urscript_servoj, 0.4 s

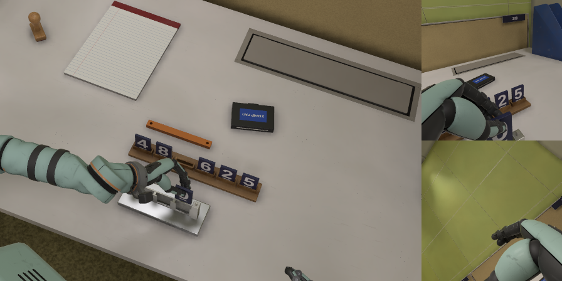R joints 21 43 11 132 -80 39 -145, 427 -158 353, -14 98 16, 95 9 28, 81, tips 13 -10 103, 18 89 104, 3 90 105. L joints 53 64 -45 123 47 -66 123, 558 142 124, 25 -58 -77, -95 -30 -9, 1, tips 13 -32 105, 18 -47 105, 4 -46 105. Torso joints 163. Camera 141 -196 1168, 44 31 -84, 67 -74 8
servoj([0.3714, 0.7534, 0.1898, 2.3049, -1.3922, 0.6763, -2.5276]) # right
rq_move(0) # right
set_thumb([0.013, -0.010, 0.103]) # right
set_index([0.018, 0.089, 0.104]) # right
set_middle([0.003, 0.090, 0.105]) # right
servoj([0.9204, 1.1218, -0.7798, 2.1517, 0.8258, -1.1599, 2.1528]) # left
rq_move(250) # left
set_thumb([0.013, -0.032, 0.105]) # left
set_index([0.018, -0.047, 0.105]) # left
set_middle([0.004, -0.046, 0.105]) # left
set_torso([0.163])

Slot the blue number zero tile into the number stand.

servoj([0.8865, 1.0984, -0.7864, 2.1371, 0.7657, -1.1370, 2.1504]) # left
rq_move(254) # left
set_thumb([0.012, -0.043, 0.101]) # left
set_index([0.017, -0.042, 0.104]) # left
set_middle([0.004, -0.041, 0.103]) # left
